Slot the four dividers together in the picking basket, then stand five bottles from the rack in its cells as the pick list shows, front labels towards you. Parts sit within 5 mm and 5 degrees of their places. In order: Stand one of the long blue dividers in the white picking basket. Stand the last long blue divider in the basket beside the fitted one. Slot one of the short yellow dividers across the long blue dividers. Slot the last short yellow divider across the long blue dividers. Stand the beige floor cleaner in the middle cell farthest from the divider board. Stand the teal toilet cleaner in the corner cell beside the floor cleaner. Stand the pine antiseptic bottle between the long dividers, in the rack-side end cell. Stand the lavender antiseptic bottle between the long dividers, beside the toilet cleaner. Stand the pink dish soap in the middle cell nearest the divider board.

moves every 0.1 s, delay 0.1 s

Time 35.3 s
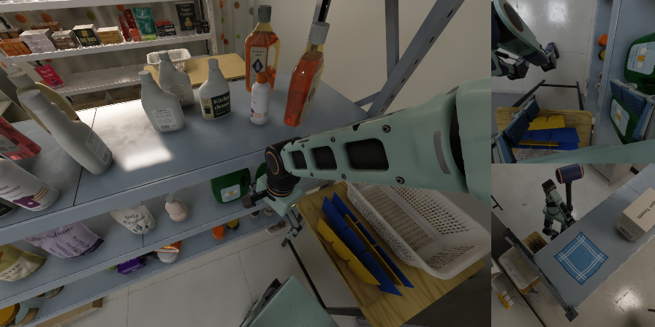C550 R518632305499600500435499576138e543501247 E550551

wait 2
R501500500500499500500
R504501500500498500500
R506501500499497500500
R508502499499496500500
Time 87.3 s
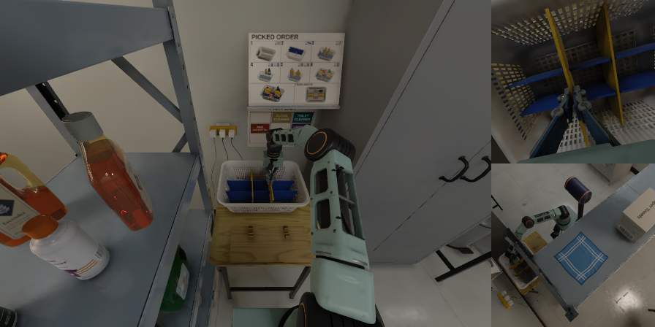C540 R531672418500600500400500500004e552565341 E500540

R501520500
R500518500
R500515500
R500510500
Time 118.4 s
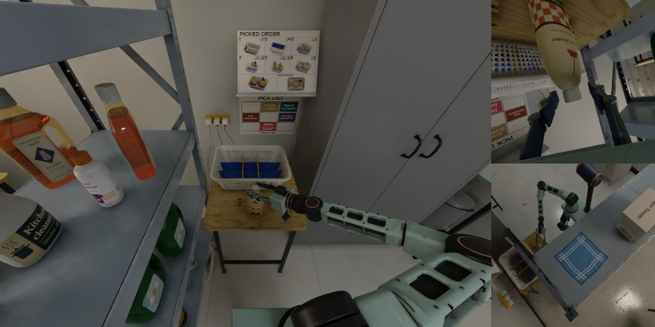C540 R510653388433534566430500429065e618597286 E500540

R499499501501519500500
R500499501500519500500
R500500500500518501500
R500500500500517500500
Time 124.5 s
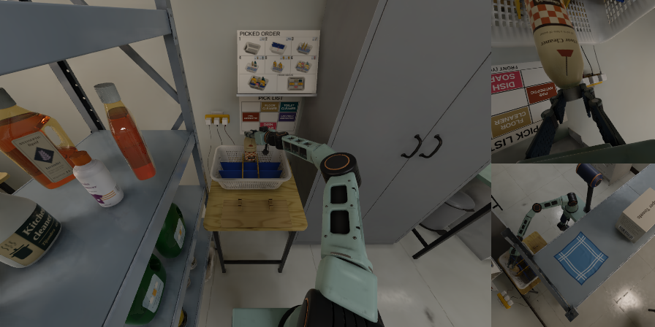C540 R505633477450533580415499447031e566587341 E500540

R500527499
R501531499
R500530499
R500525499
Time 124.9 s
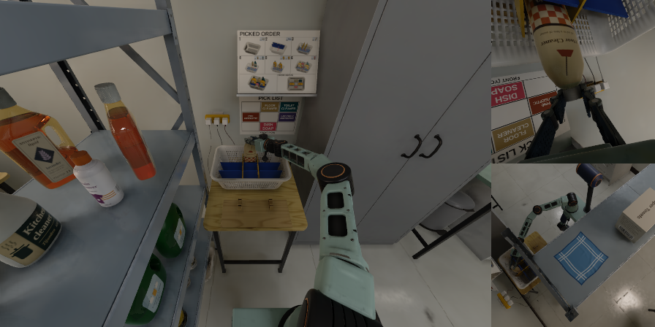C540 R505644477450532580415499447031e565595341 E500540

R500518499
R500512499
R499505499
R500503499
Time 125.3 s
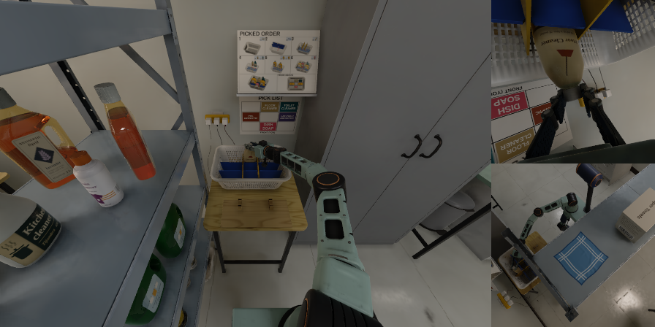C540 R505653477450532580415499447031e564603341 E500540

hold
R500504500500500500520
hold
R499503499
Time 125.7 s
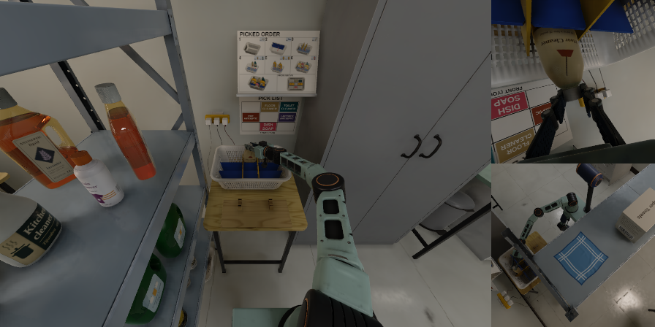C540 R505654478450532580415499448037e563604341 E500540

hold
hold
hold
R502497498
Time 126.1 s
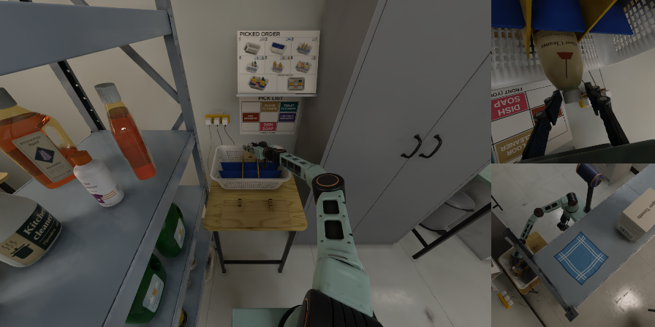C540 R505654477450532580415499447051e564604341 E500540

R504493494
R508486489
R510480484
R513474479
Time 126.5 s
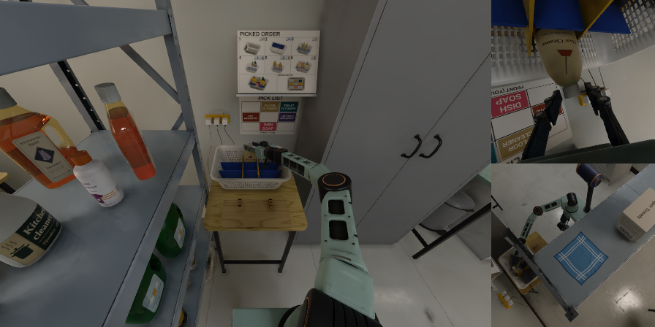C540 R507651475450532581415499448051e569601339 E500540

R516471475
R517471471
R518473467501500500500
R519474463502500501500
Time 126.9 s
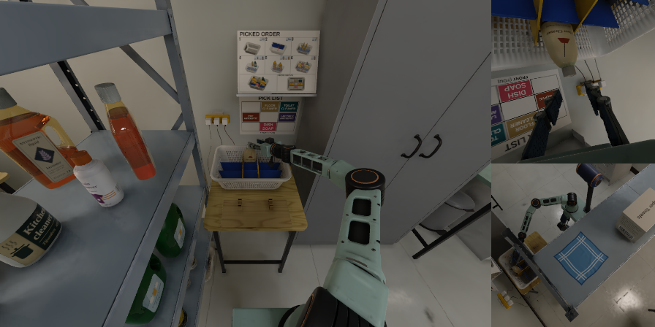C540 R513639464451532581415499448051e584590331 E500540

R519475461502501501500
R519476461501501501500
R519476461501500501500e532490462
R520476461502500501500e529494462
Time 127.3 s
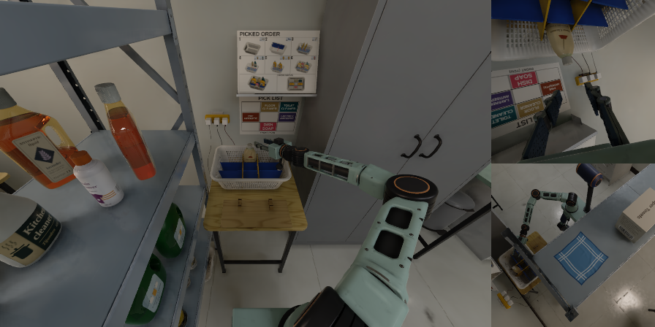C540 R521628447452530583413500450051e600583317 E500540

R520475460502501502500
R519475460502501501500
R519476461502501501500
R520476461502501501500
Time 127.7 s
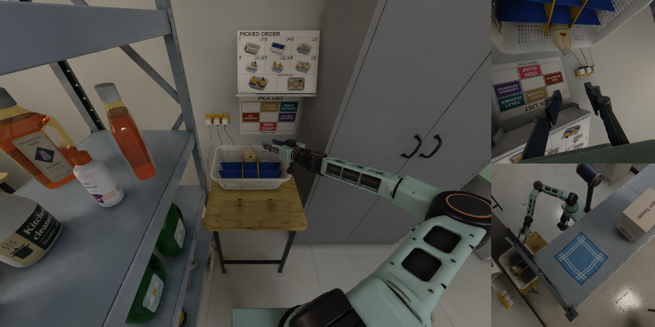C540 R531617427454527584412500452051e613578294 E500540

R520476460502501501500
R520476460
R520476461502500501500
R519476461502501501500
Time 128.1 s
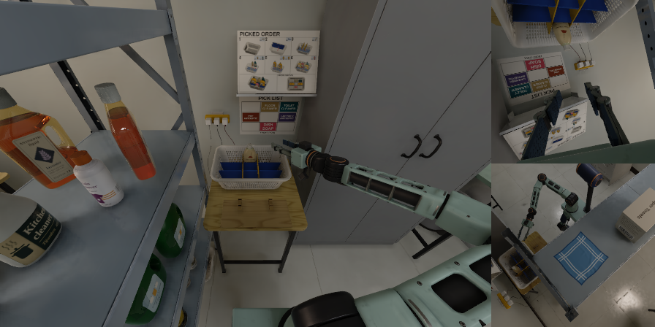C540 R539608411455525586411500454051e618573279 E500540

R520475460502501501500
R520475460502501501500
R520476460502501501500
R520476460502501501500
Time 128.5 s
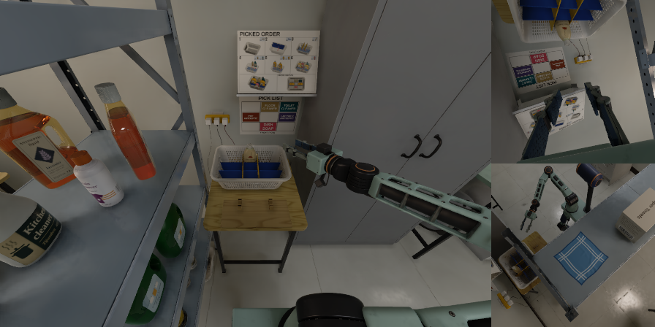C540 R547598394457522588410501456051e619566256 E500540

R520476461502501501500
R520477462
R517479465502500501500
R512484475
